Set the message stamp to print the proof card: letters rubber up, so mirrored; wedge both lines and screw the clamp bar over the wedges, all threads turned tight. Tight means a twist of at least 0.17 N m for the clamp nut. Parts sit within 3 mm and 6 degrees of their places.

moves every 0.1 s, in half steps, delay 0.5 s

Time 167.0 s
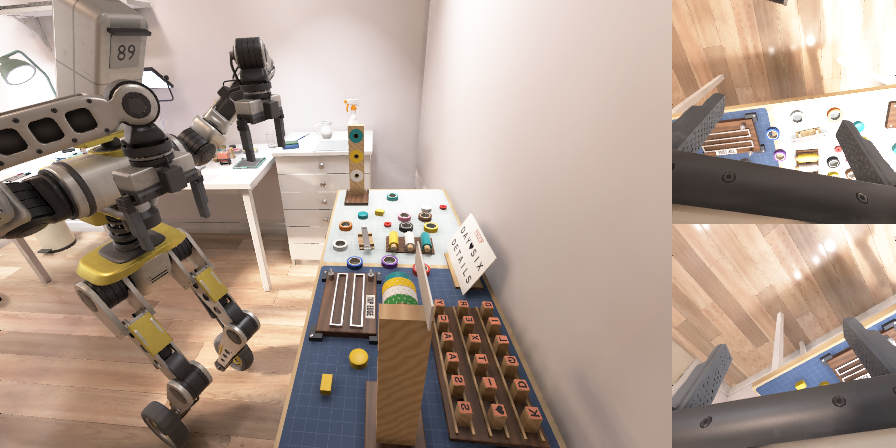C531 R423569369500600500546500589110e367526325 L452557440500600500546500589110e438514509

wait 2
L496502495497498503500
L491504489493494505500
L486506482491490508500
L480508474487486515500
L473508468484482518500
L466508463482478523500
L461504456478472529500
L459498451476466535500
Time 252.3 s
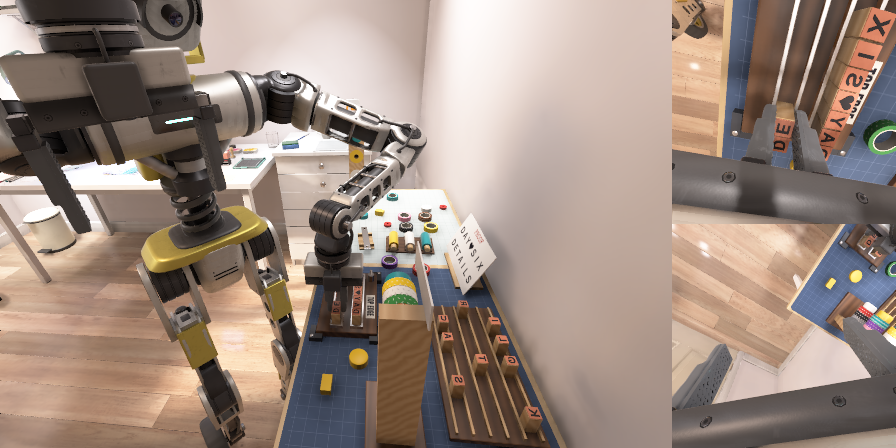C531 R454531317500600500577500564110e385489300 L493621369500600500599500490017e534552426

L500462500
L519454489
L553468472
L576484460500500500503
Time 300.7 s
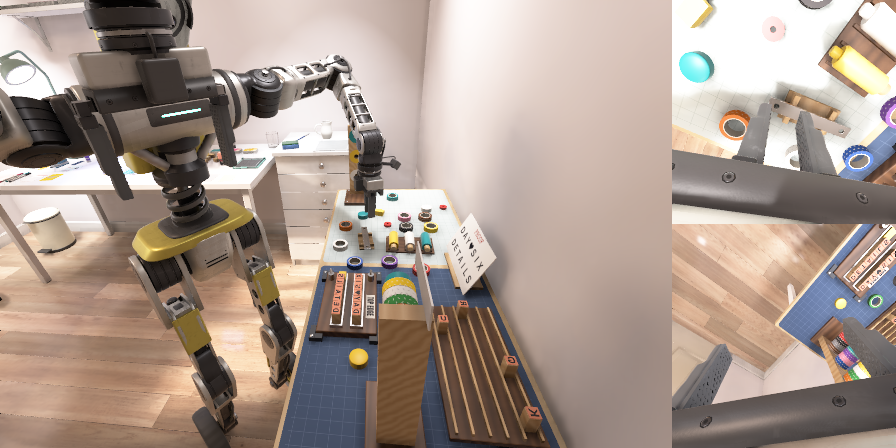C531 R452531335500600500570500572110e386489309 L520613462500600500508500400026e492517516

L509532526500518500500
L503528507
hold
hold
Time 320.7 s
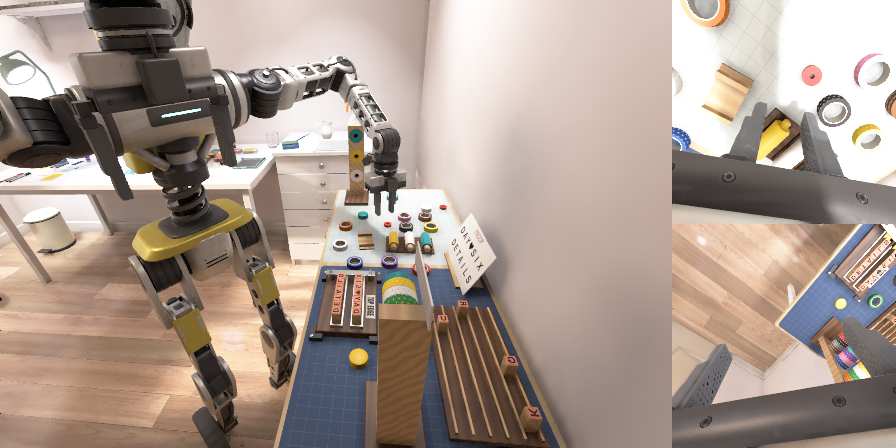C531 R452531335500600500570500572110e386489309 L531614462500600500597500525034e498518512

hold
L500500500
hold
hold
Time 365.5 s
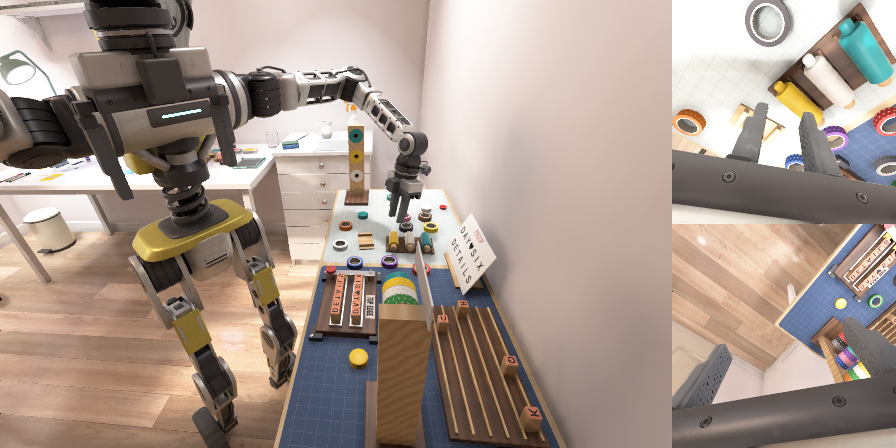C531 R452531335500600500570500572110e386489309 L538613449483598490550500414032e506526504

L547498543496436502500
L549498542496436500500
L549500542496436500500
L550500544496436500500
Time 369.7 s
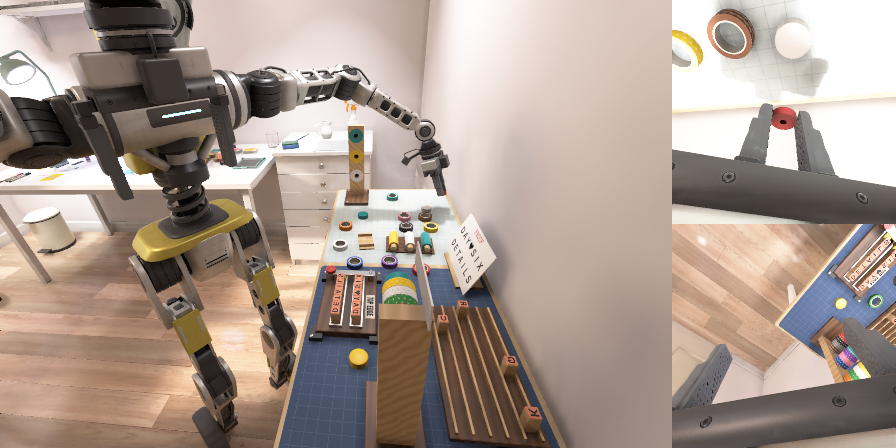C531 R452531335500600500570500572110e386489309 L579613485530594483550500587023e502525508

L432500410499526503500
L433502412499526503500
L434500409500526500500
L432500410500526500500
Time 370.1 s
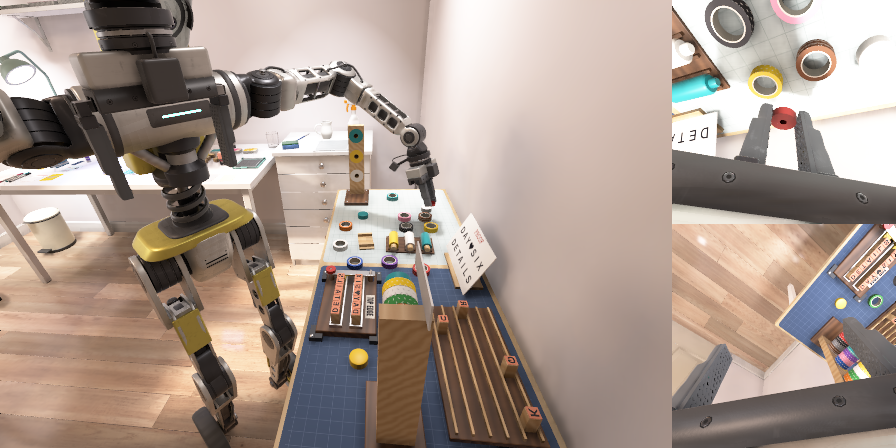C531 R452531335500600500570500572110e386489309 L563612462526594476568500573023e499523511

L433500412500528500500
L433500412500528500500
L433502412500526500500
L433500412498526501500e542518447
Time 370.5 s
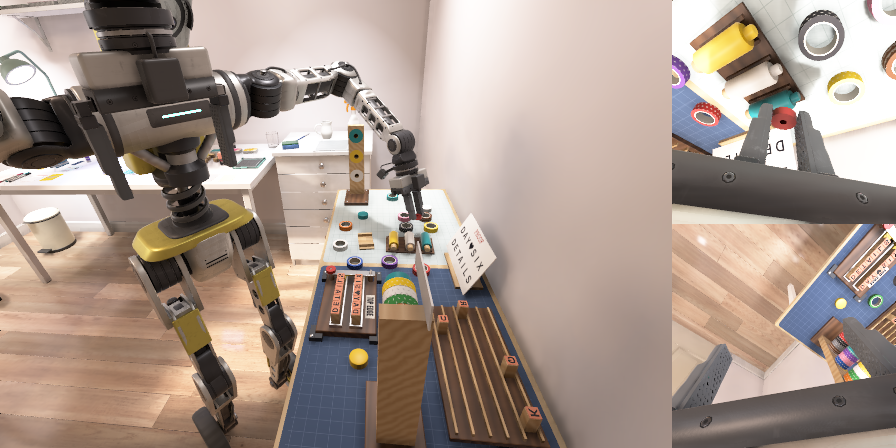C531 R452531335500600500570500572110e386489309 L548612442520594471581500558023e502524508

L433500412498526501500
L436498415500524500500
L438502424501522502500
L456508445500516500500
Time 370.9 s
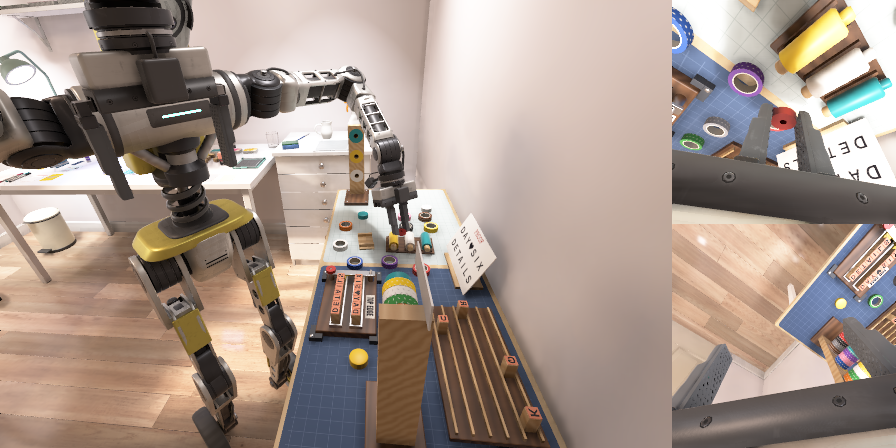C531 R452531335500600500570500572110e386489309 L532612422514594468592500540023e509528501

L475514467500510500500
L489510485
hold
hold
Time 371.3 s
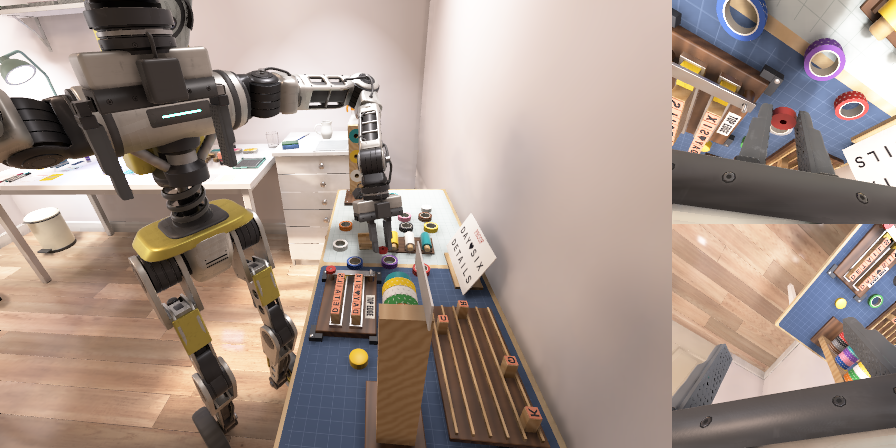C531 R452531335500600500570500572110e386489309 L519612405508594466597500524023e516531490

L501506502
L500512500
L500514500
L500510500
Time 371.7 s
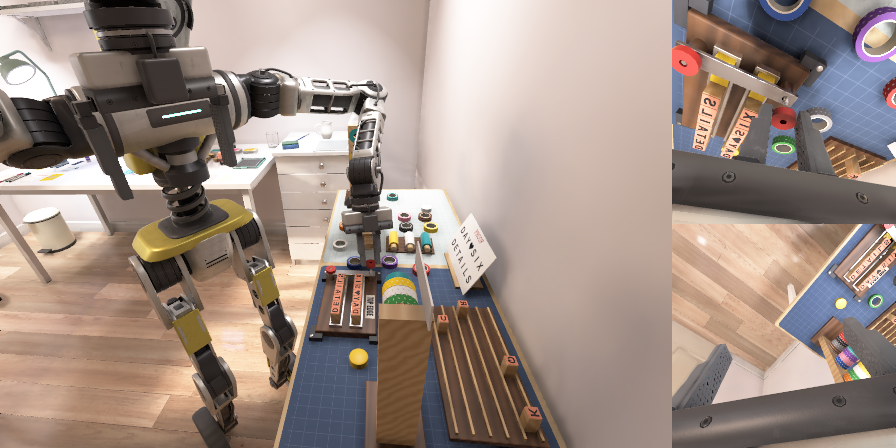C531 R452531335500600500570500572110e386489310 L513614397505594465599500515023e519535481

L500508500
L500508500
L500508500
L500508500
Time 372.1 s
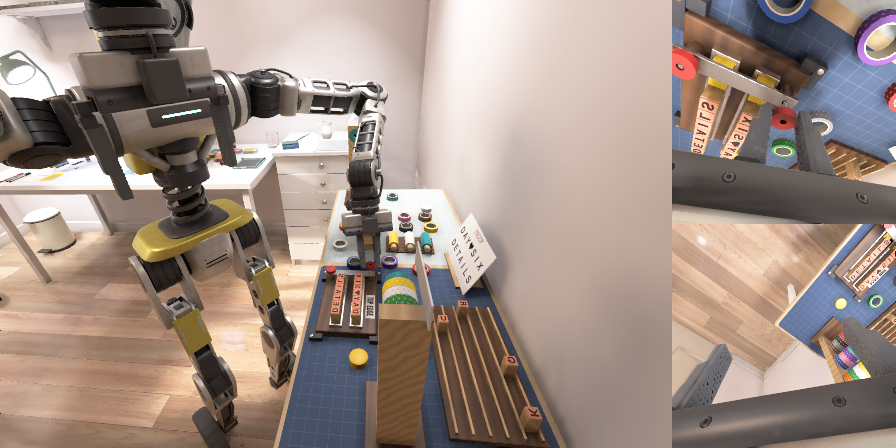C531 R452531335500600500570500572110e386489309 L513617397505594465599500516023e519535481

hold
hold
L500502500500500500510
L500502500500500500506
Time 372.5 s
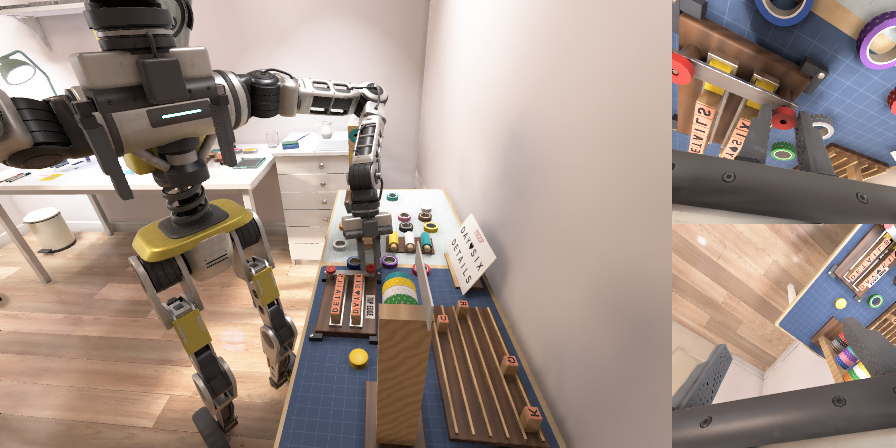C531 R452531335500600500570500572110e386489309 L513618397505594465599500516023e520536481

hold
hold
hold
L500500500509500500500
L500500500519500503500
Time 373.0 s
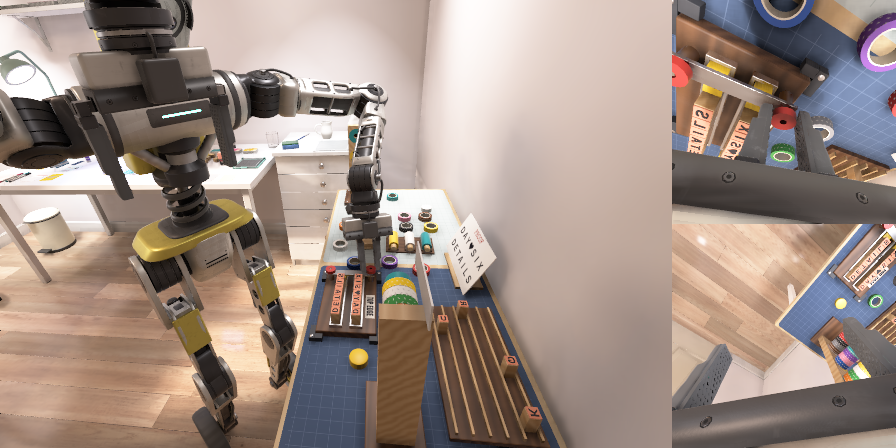C531 R452531335500600500570500572110e386489309 L513619397505594465599500516033e520536480

L501500497524500505500
L501502497526500504500
L499500498528500503500
L500500500528500503500
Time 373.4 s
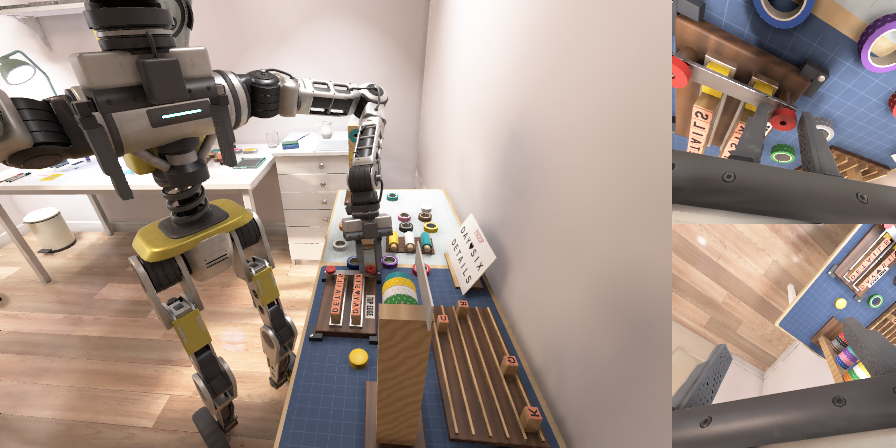C531 R452531335500600500570500572110e386489309 L513619397505595468599500516029e520536479

L502500499523500503500
L500500500517496504500
L500498500508476503500e503496481
L500498500503452501500
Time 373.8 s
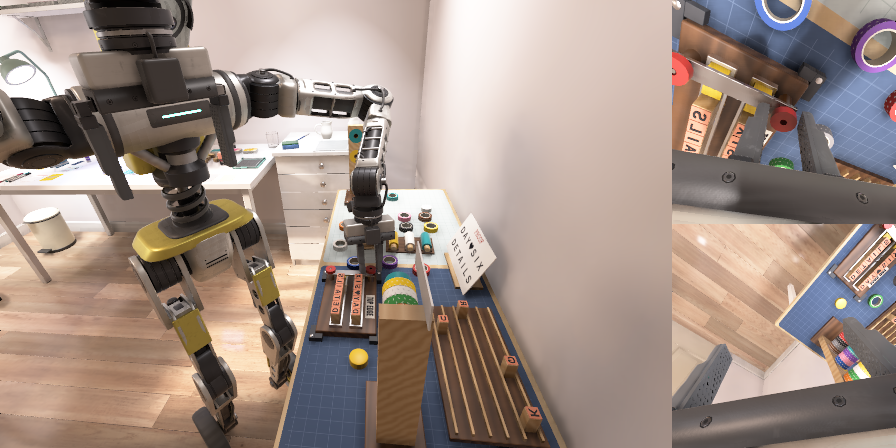C531 R452531335500600500570500572110e386489309 L513619397502599487599500516029e523537469

L500500500500428500500
L500502500500408500500
L500500500500400500500
L500500500500398500500e499504503
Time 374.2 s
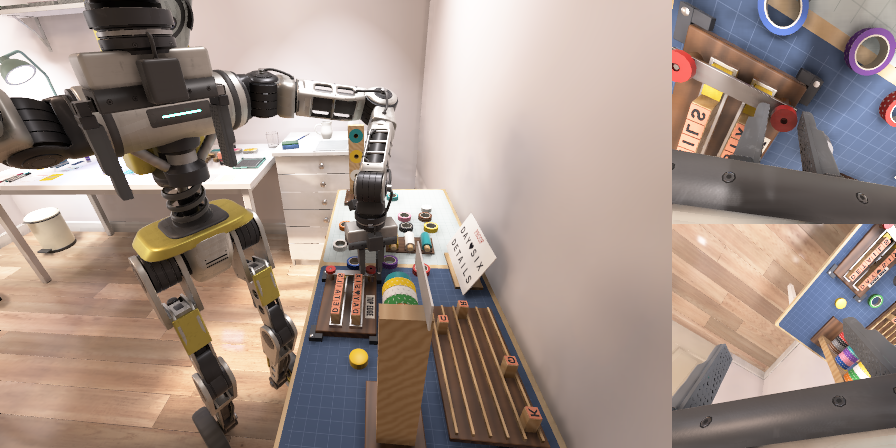C531 R452531335500600500570500572110e386489309 L513619396500600500597500523029e524537462

L500500500500398500500
L499500498500398500500
L498500501500398500500
L500500500500400500500e498506505
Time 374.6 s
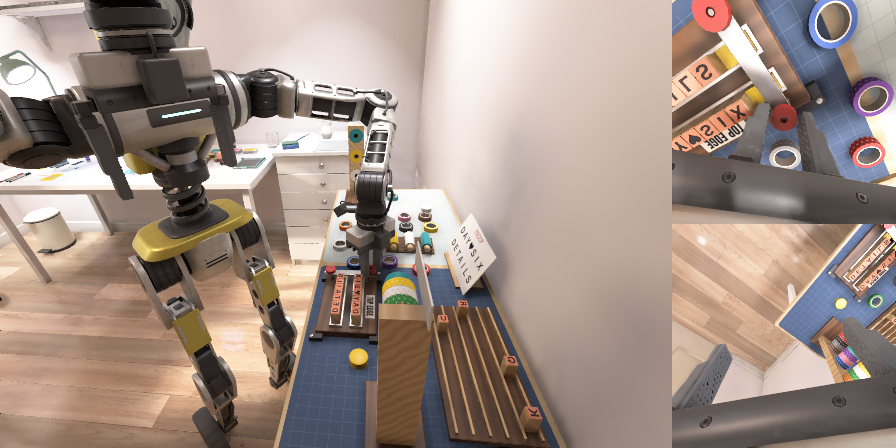C531 R452531335500600500570500572110e386489309 L513619396500600500563500577029e523539463

L500502500500400500500
L500500500499402498500
L500500500500418500500
L500500500498438501500e500500500
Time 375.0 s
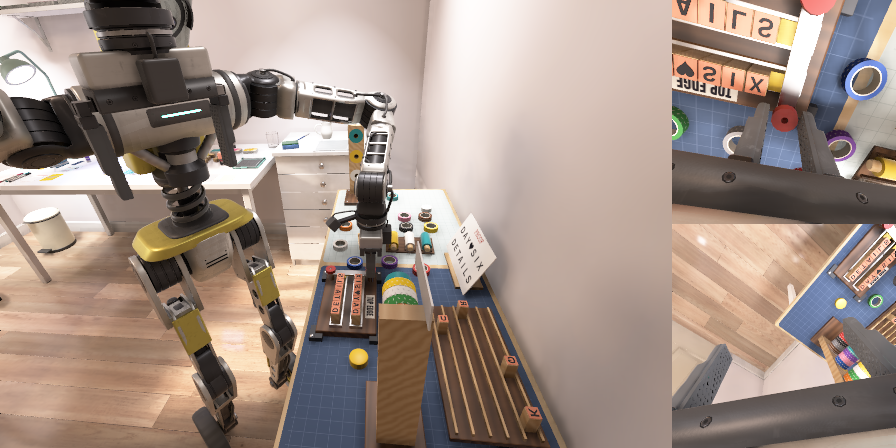C531 R452531335500600500570500572110e386489309 L513619396500600500490500600029e523541464

L500500500500466500500
hold
hold
L500500500500500500470
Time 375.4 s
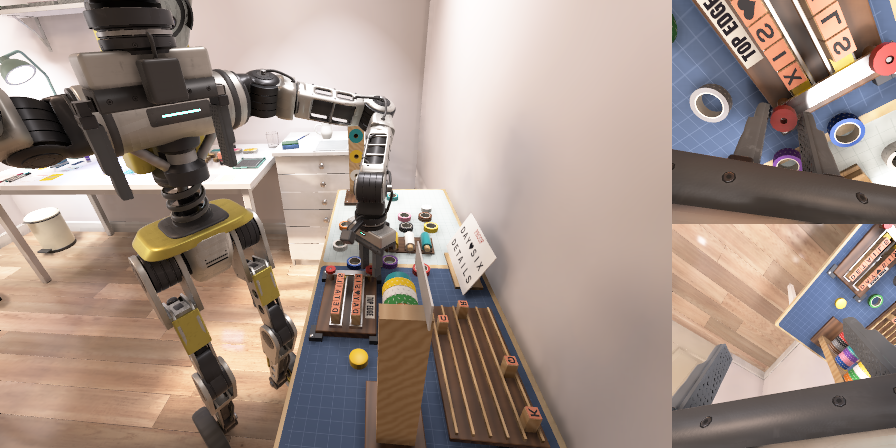C531 R452531335500600500570500572110e386489309 L513619396500600500428500569029e522542465

hold
hold
hold
L500500500500504500500
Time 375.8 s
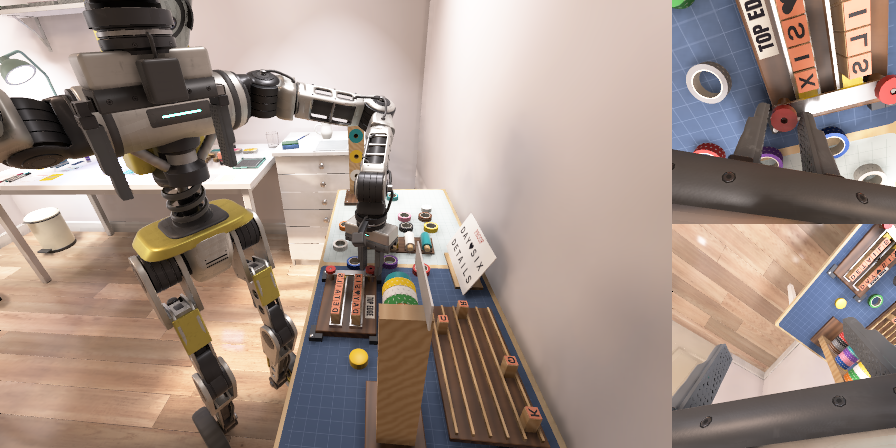C531 R452531335500600500570500572110e386489309 L513619396500600500418500558029e523542464

L500500500500524500500
L500500500500548500500
L500500500500574500500
L500500500500594500500
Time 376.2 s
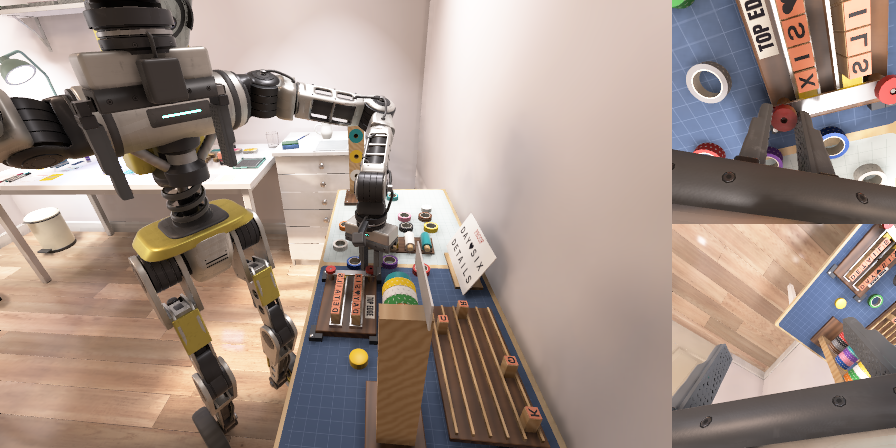C531 R452531335500600500570500572110e386489309 L513619396500600500418500557023e523542464

L500500500500602500500e503490497
L500500500500602500500
L500500500500602500500
L500500500500602500500e504486494
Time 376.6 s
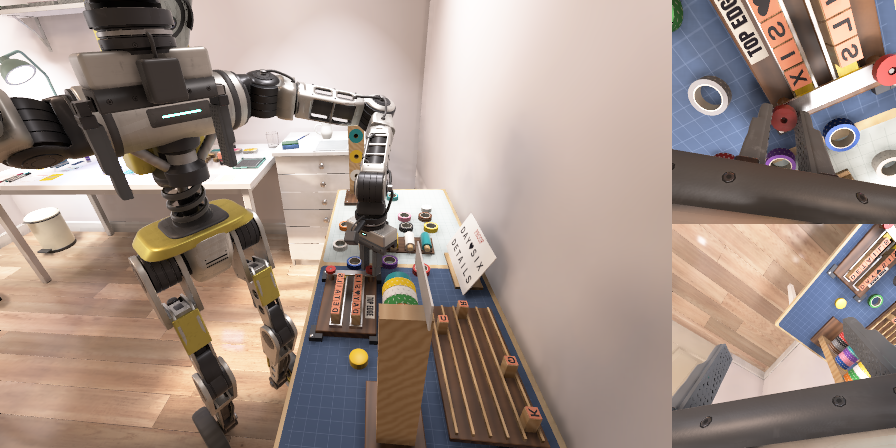C531 R452531335500600500570500572110e386489309 L513619396500600500443500582023e523541464

L500500500500602500500
L500500500500604500500
L500500500500604500500
L500500500500602500500
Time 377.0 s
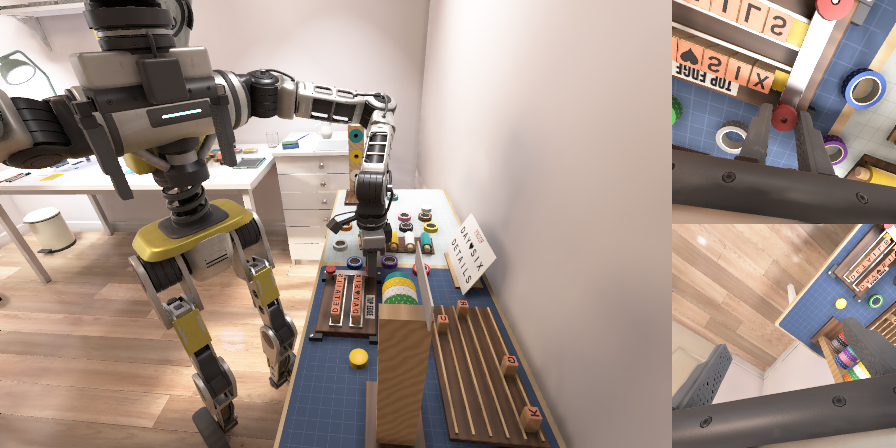C531 R452531335500600500570500572110e386489309 L513619396500600500517500599023e523540464

L500500500500602500500e503486492
L500500500500602500500
L500500500500602500500
L500500500500602500500
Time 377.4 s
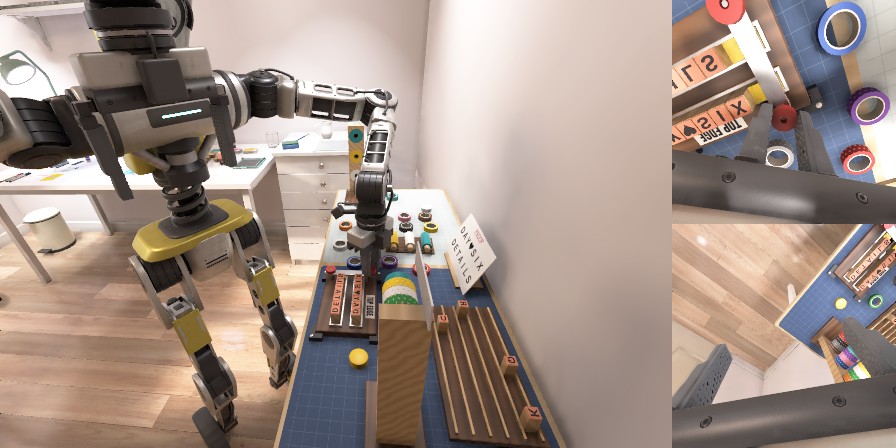C531 R452531335500600500570500572110e386489309 L513619396500600500582500557023e524538463

L500500500500604500500
L500500500500604500500e502488490
L500500500500602500500
L500500500500602500500
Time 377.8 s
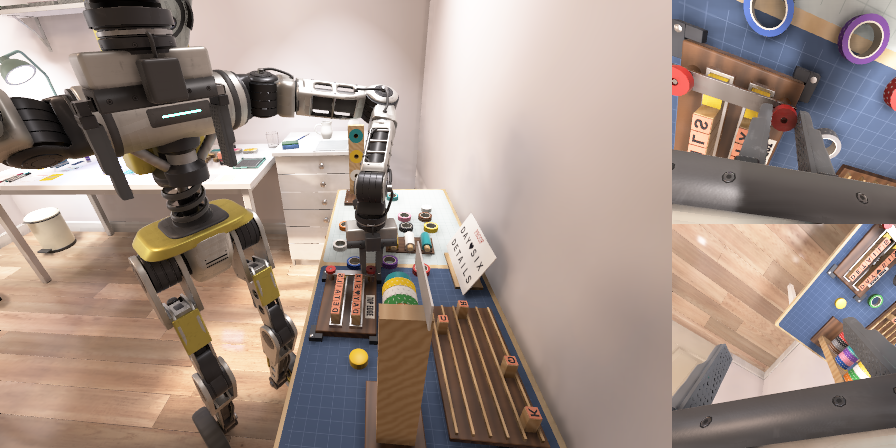C531 R452531335500600500570500572110e386489309 L513619396500600500599500483023e524535462

L500500500500602500500
L500500500500602500500
L500500500500604500500e502488495
L500500500500604500500
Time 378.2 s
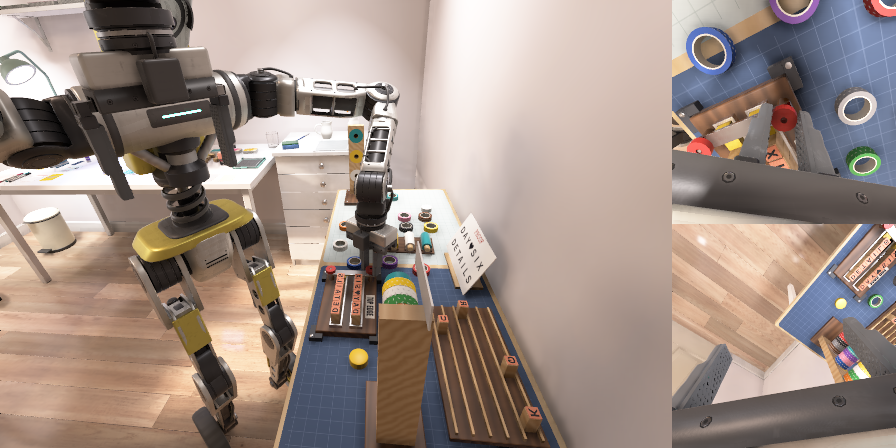C531 R452531335500600500570500572110e386489309 L513619396500600500558500419023e525533461

L500500500499602498500
L500500500499602498500
L500500500500602500500e501488493
L500500500500600500500
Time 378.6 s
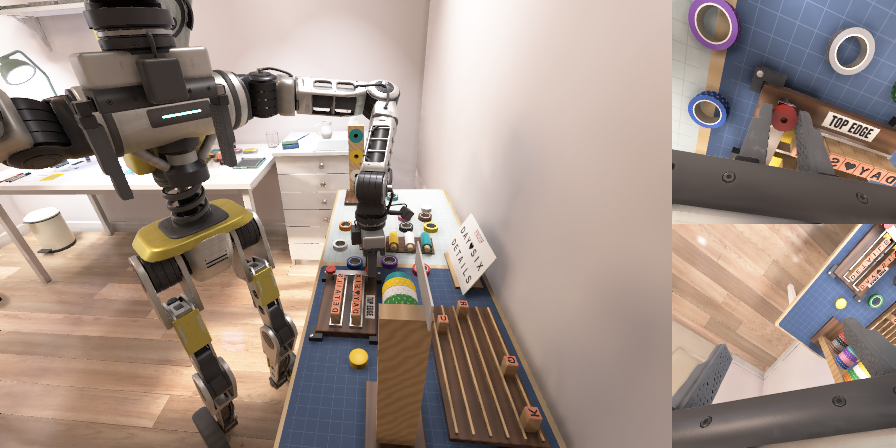C531 R452531335500600500570500572110e386489309 L513619396500600500493500400023e525533460

L500500500500584500500
L500500500500562500500
L500500500500534500500
hold
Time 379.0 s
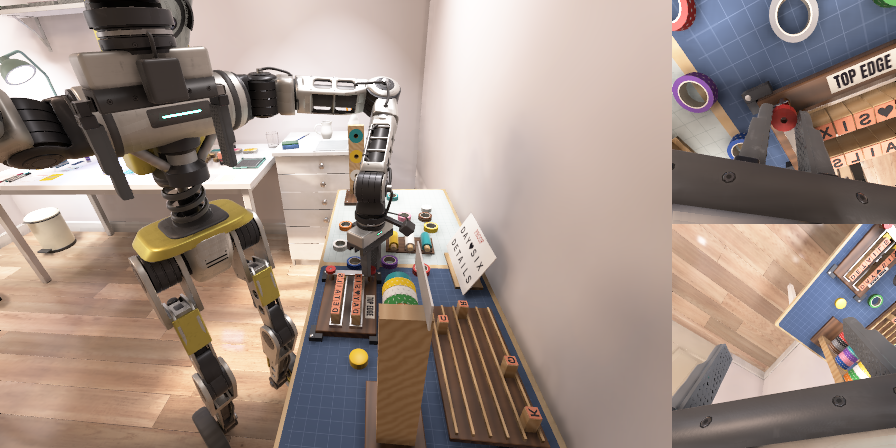C531 R452531335500600500570500572110e386489310 L513619396500600500419500442023e525530459

hold
L500500500500500500510
L500500500500500500506
hold
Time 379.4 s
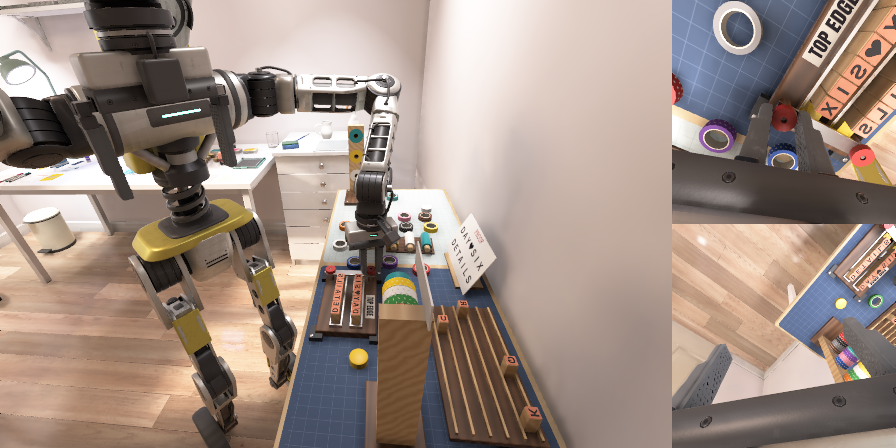C531 R452531335500600500570500572110e386489309 L513619396500600500401500486023e525529459

hold
L500500500500496500500
L500500500500474500500
L500500500500450500500
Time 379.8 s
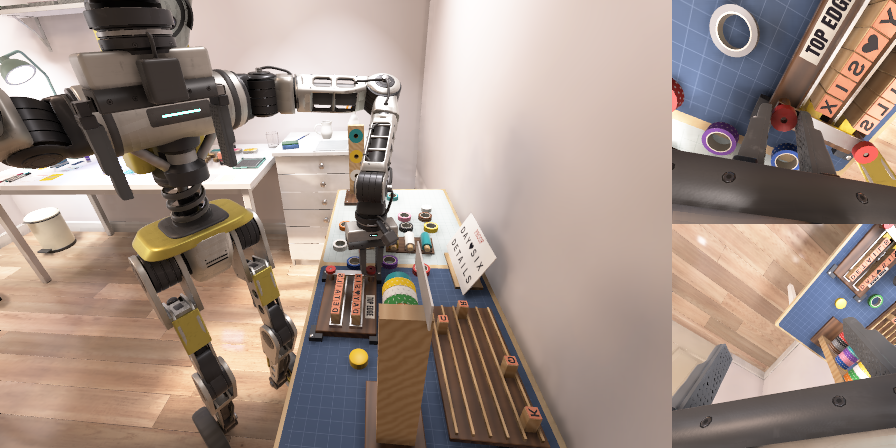C531 R452531335500600500570500572110e386489309 L513619396500600500401500487032e525529459

L500500500500424500500e500502500
L500500500500404500500
L500500500500396500500
L500500500500396500500
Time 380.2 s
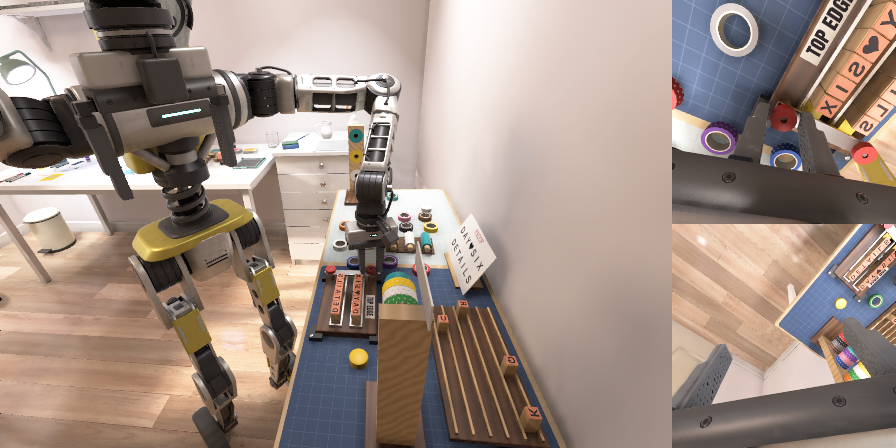C531 R452531335500600500570500572110e386489309 L513619396500600500402500478029e525529459

L500502500500396500500e499504498
L500500500500394500500
L500500500500394500500
L500500500500394500500
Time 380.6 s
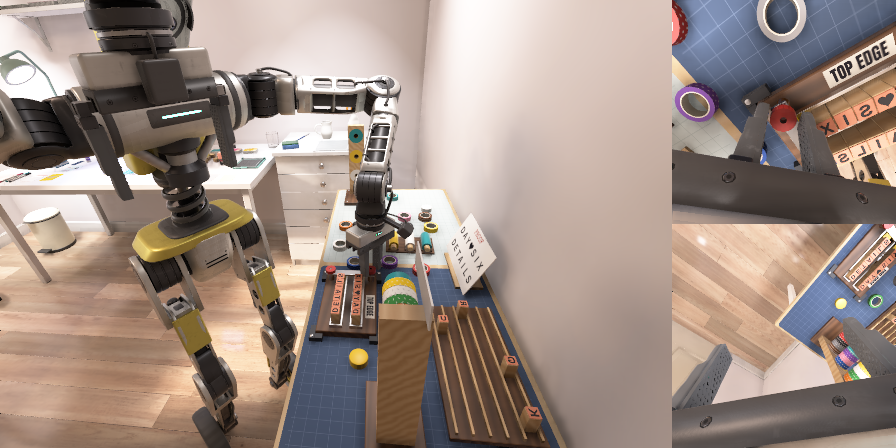C531 R452531335500600500570500572110e386489310 L513619396500600500430500429029e525530459

L500500500500394500500
L500500500501396502500e499506503
L500500500500396500500
L499500498500394500500
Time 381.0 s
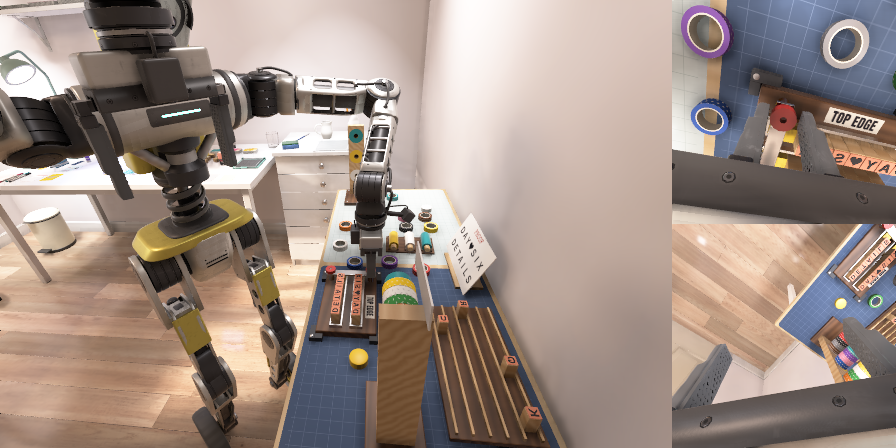C531 R452531335500600500570500572110e386489309 L513619397500600500513500401029e525533460

L498500501500394500500e500504504
L501500502500394500500
L500500500500394500500
L500500500500396500500
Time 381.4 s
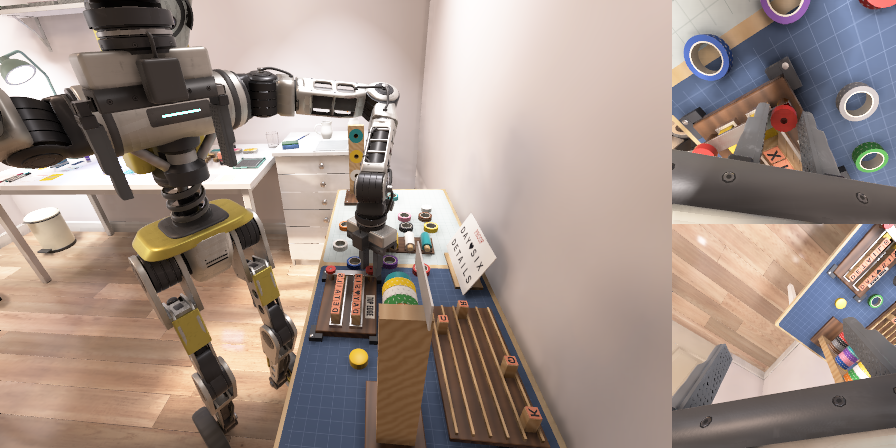C531 R452531335500600500570500572110e386489309 L513619396500600500580500440029e524535461

L500500500500396500500
L500500500500394500500e498508505
L500500500500394500500
L500500500500394500500e499504503
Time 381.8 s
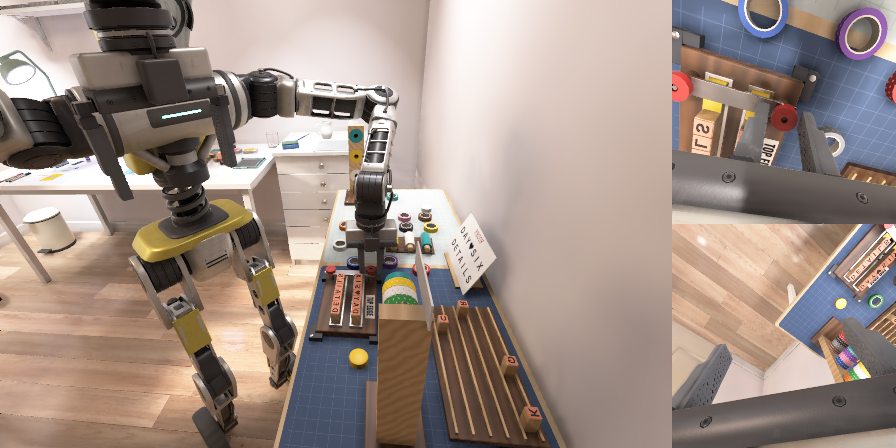C531 R452531335500600500570500572110e386489309 L513619396500600501598500517029e524537462

L500502500500396500500
L500500500499396498500
L500500500500394500500
L500500500498394501500e497506503
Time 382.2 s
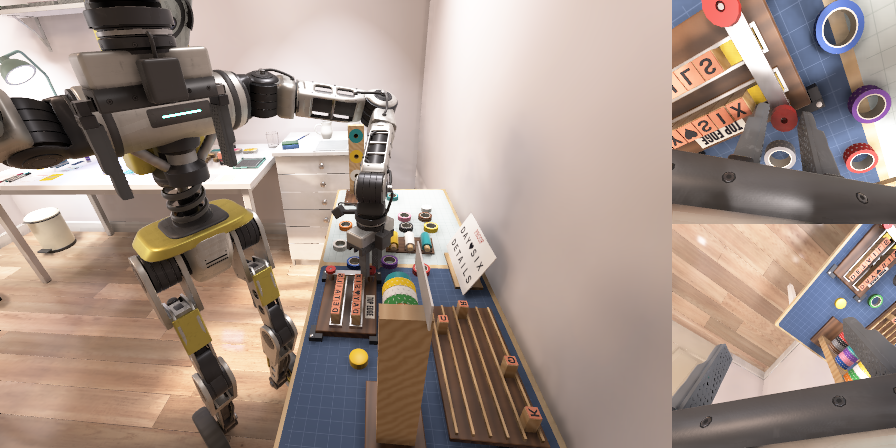C531 R452531335500600500570500572110e386489310 L513619396500600500556500583029e524539463

L500500500500394500500
L500500500500398500500
L500502500500416500500
L500500500500438500500
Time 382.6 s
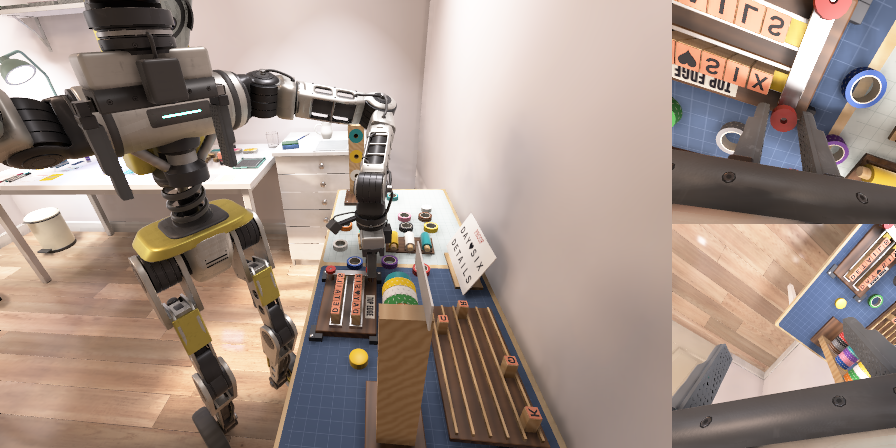C531 R452531335500600500570500572110e386489309 L513619397500600500489500599029e523540464

L499500498500466500500
hold
L500500500
L500500500500500500470
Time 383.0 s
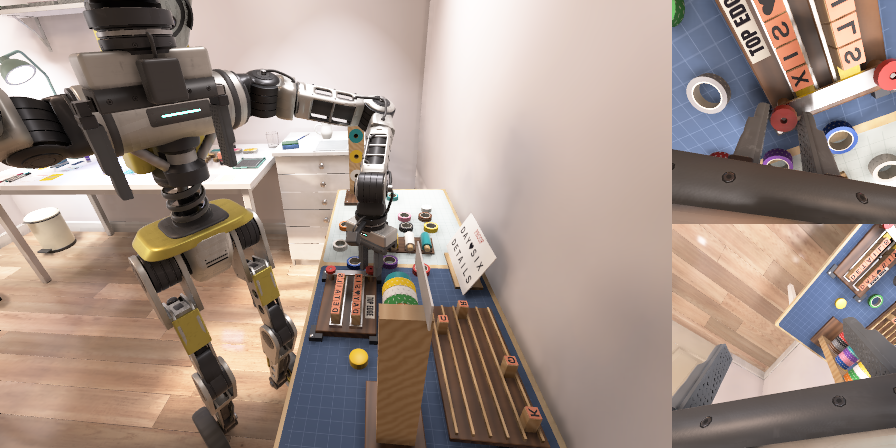C531 R452531335500600500570500572110e386489309 L513619397500600500418500558029e522543465

hold
hold
hold
L500500500499504498500
